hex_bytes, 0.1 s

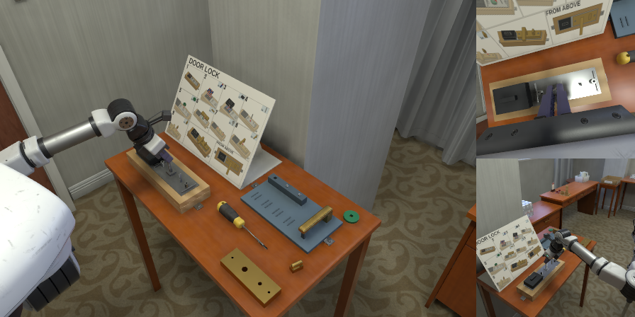R -242 751 887, 33 90 28, 65 0 -76, 7. Base. Camera 865, -2 65 76, 100 4 0

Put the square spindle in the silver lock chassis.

7E880082A800800800FEE800800800
